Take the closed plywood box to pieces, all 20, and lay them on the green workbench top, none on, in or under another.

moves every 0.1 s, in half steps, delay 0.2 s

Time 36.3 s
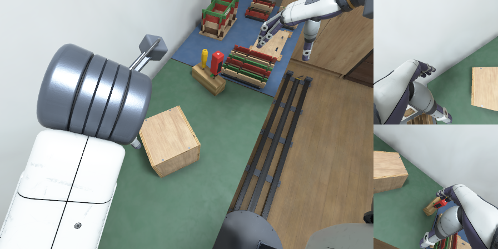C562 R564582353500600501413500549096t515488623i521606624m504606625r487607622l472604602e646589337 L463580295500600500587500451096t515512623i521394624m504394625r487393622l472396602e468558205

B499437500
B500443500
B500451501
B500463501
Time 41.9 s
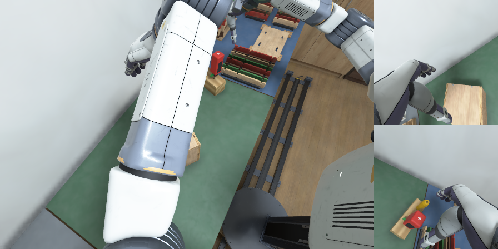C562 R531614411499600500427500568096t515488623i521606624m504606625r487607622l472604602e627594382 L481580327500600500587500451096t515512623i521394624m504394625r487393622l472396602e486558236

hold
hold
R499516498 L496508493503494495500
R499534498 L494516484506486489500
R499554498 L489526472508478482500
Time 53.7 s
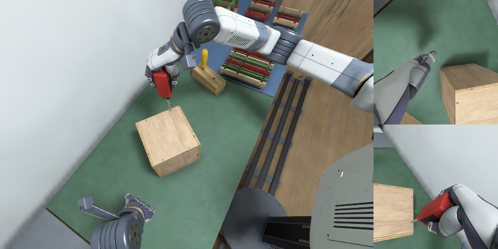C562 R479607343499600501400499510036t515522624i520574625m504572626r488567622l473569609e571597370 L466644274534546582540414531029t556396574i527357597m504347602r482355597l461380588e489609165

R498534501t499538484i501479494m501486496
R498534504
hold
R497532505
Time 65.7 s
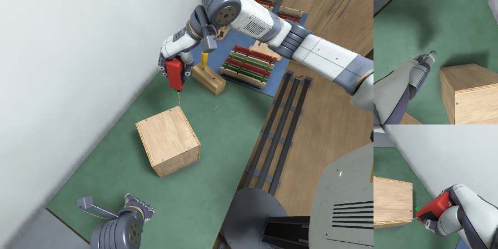C562 R484600345500600499400500509035t523524624i519576625m504571626r488567622l473569609e574595372 L466645274535546582540414532029t556396574i527357597m504347602r482355597l461380588e489610165

R396498447
R400498449
R417504458
R443514470
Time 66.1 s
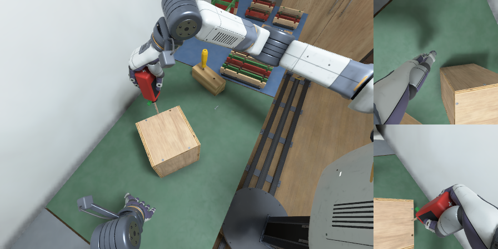C562 R465600335500600499400500509035t523524624i519576625m504571626r488567622l473569609e557591360 L466645274535546582540414532029t556396574i527357597m504347602r482355597l461380588e489610165

R470516486
hold
hold
hold
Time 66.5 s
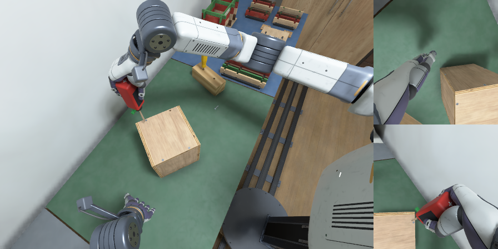C562 R457603331499600499400500510035t523524624i519576625m504571626r488567622l473569609e552591354 L466645274535546582540414532029t556396574i527357597m504347602r482355597l461380588e489610165

hold
hold
hold
R502502511
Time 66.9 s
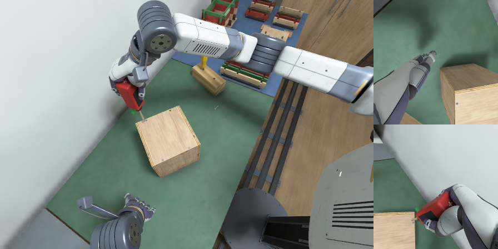C562 R457603331499600499400499510035t523524624i519576625m504571626r488567622l473569609e552591354 L466645274535546582540414532029t556396574i527357597m504347602r482355597l461380588e489610165

R504506520t501537485m500485495
R503510521
R503510513
R501508504
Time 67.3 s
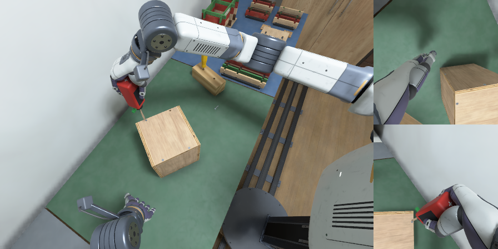C562 R457604333499600499400499509034t524524624i519576625m503570625r488567622l473569609e553592355 L466645274535546582540414532029t556396574i527357597m504347602r482355597l461380588e489610165

R500506500
R499506498
R502508499
R503514500
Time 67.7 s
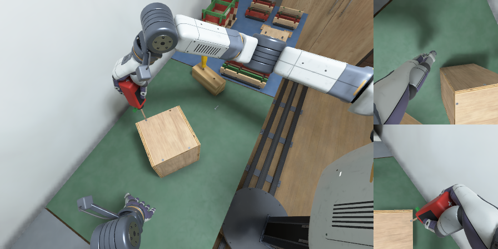C562 R457606334499600499400499510034t524524624i519576625m503570625r488567622l473569609e553593356 L466645274535546582540414532029t556396574i527357597m504347602r482355597l461380588e489610165

R503518500e505502506
R500524500t498537485e505508503
R498532501e504512502
R497536503
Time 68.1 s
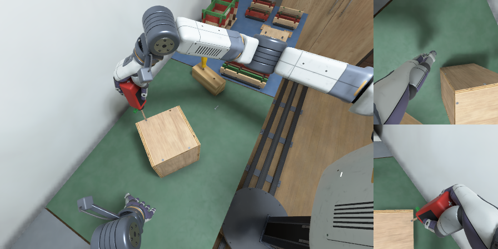C562 R457608334498600499400498510034t525524624i519575625m503570625r488567622l473569609e554593357 L466644274534546582540414531029t556396574i527357597m504347602r482355597l461380588e489609165

R497536503t492537485m501490496
hold
hold
hold
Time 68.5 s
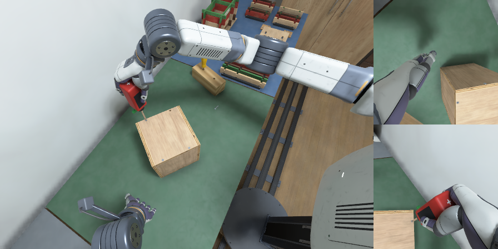C562 R457608333497600498401497511031t532524623i517575624m503566624r488567622l473569609e554594356 L466644274534546582540414531029t556396574i527357597m504347602r482355597l461380588e489610165

hold
R497534505
hold
R497534505
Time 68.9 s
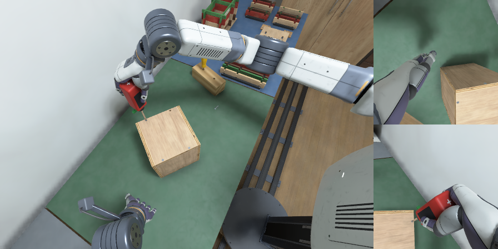C562 R457608333497600498401497510032t531524623i517575625m503567624r488567622l473569609e554594356 L466644274534546582540414531029t556396574i527357597m504347602r482355597l461380588e489610165

hold
R497534505
hold
R497534505
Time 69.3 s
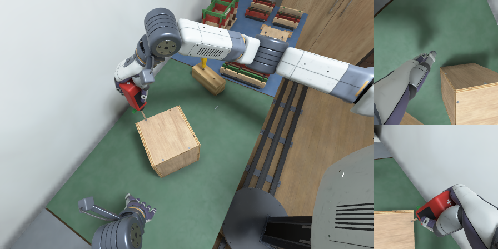C562 R458607333497600498401497510032t531524623i517575625m503567624r488567622l473569609e554594357 L466644274534546582540414531029t556396574i527357597m504347602r482355597l461380588e489610165

hold
hold
hold
hold
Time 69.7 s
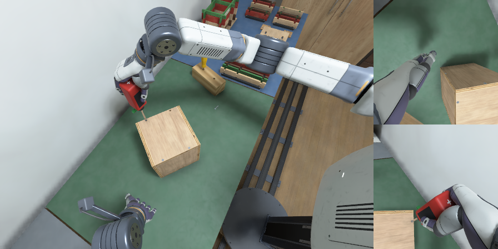C562 R458607333497600498401497510032t531524623i517575625m503567624r488567622l473569609e554593357 L467644274534546582540414531029t556396574i527357597m504347602r482355597l461380588e489610165

R495536504
R495534504
hold
R495534507
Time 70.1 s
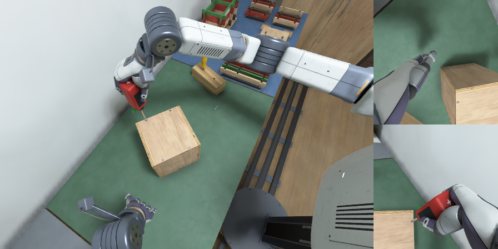C562 R458606333497600498401497510032t531524623i517575625m503567624r488567622l473569609e554593356 L466644274534546582540414531029t556396574i527357597m504347602r482355597l461380588e489610165

R497534505
R497534505
R497532505
hold
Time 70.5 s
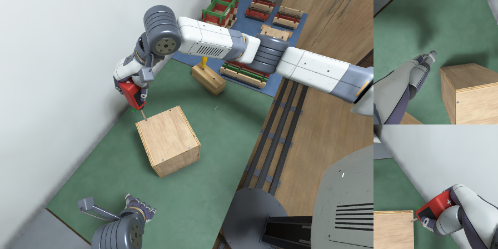C562 R458606333497600498401497510032t531524623i517575625m503567624r488567622l473569609e554593356 L466644274534546582540414531029t556396574i527357597m504347602r482355597l461380588e489610165

hold
R497532505
R497532505
R495532504
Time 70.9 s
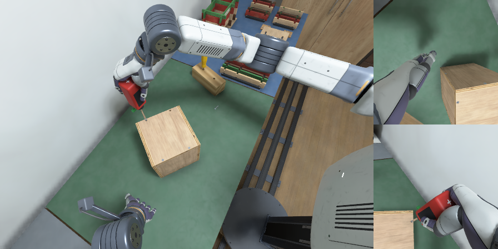C562 R458606333497600498401497510032t530524623i517575625m503567624r488567622l473569609e554593356 L466644274534546582540414531029t556396574i527357597m504347602r482355597l461380588e489610165

R495532504
R495530504
hold
R497530505
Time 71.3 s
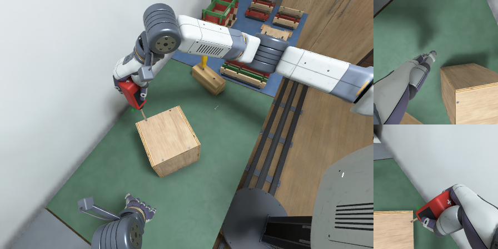C562 R458605333497600498401497510032t530524623i517575625m503567624r488567622l473569609e554592356 L466644274534546582540414531029t556396574i527357597m504347602r482355597l461380588e489610165

hold
R497530505
hold
R495530504
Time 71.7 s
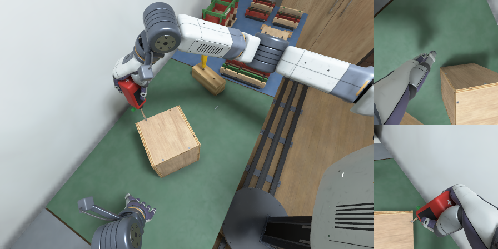C562 R458605334497600498401497510032t529524623i518575625m502568624r488567622l473569609e554592356 L466644274534546582540414531029t556396574i527357597m504347602r482355597l461380588e489610165

hold
hold
R497532505
R497528505
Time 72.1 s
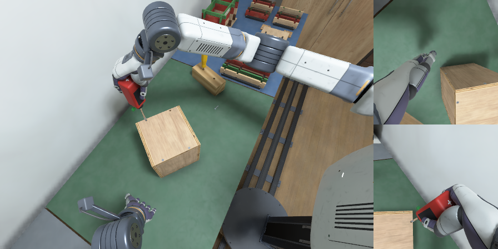C562 R457605333497600498401497510033t528524623i518575625m502568624r488567622l473569609e554592356 L466644274534546582540414531029t556396574i527357597m504347602r482355597l461380588e489610165

R497516505
R495504504
R495500504
R494498502i502478495m502488496
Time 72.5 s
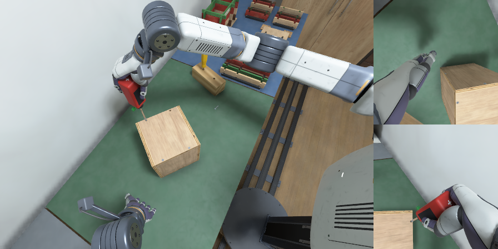C562 R457604334499600498400499510033t526524624i518576625m502569625r488567622l473569609e553591356 L466644274534546582540414532029t556396574i527357597m504347602r482355597l461380588e489610165

R497498500
R502496496
R505496496t498536485m501485495
R504496499
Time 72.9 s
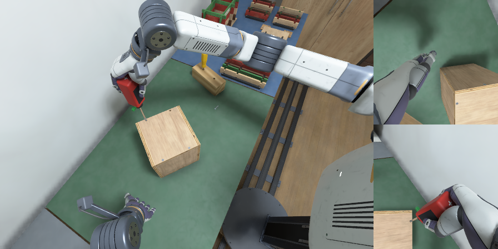C562 R457604334499600499400500510034t524524624i519576625m503571625r488567622l473569609e553591356 L466644274535546582540414532029t556396574i527357597m504347602r482355597l461380588e489610165

R503494503
R502494506
R500494503t500536485
R497494503
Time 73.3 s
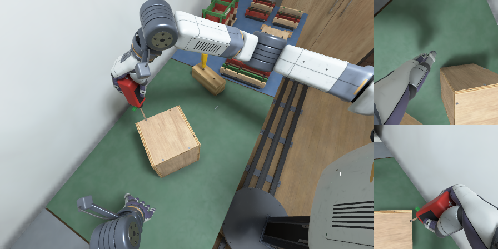C562 R457604334499600499400499510034t524524624i519576625m503571625r488567622l473569609e553591356 L466644274535546582540414532029t556396574i527357597m504347602r482355597l461380588e489609165

R495494497
R498494494t500536485
R502496493
R505496496
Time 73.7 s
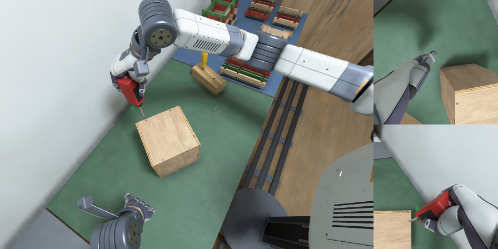C562 R457603334499600499400499510034t526524624i519576625m503570625r488567622l473569609e553590355 L466644274535546582540414532029t556396574i527357597m504347602r482355597l461380588e489610165

R506494500t500536485
R503490503
R500486503
R498482501
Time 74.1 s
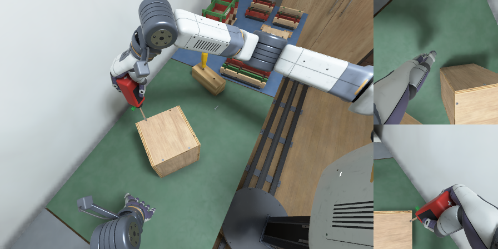C562 R457602334499600499400499510034t527524624i519576625m503569625r488567622l473569609e553590356 L466644274535546582540414532029t556396574i527357597m504347602r482355597l461380588e489610165

R502480499
R503476500
R512478508
R519478516
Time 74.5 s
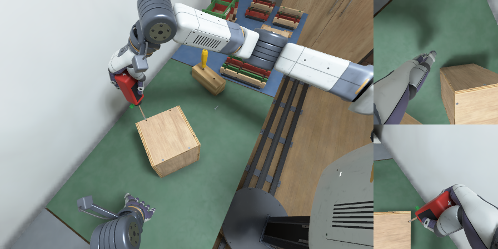C562 R457599334499600499400499510034t528524624i519576625m503569625r488567622l473569609e552588355 L466645274535546582540414532029t556396574i527357597m504347602r482355597l461380588e489610165

R519486516
Rt499536485
hold
hold
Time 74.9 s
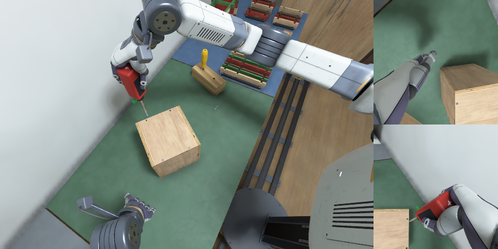C562 R460596337499600499400499510033t528524623i519576625m503569625r488567622l473569609e554587357 L466644274535546582540414532029t556396574i527357597m504347602r482355597l461380588e489610165

hold
hold
R525498510
R551496522
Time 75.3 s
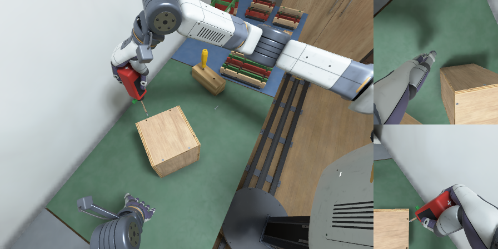C562 R460596336499600499400499509033t529524623i519576625m503569625r488567622l473569609e554587357 L466645274535546582540414532029t556396574i527357597m504347602r482355597l461380588e489610165

R581494539
R600494546e576516561
R612494551e589516563
R615494551e596516560
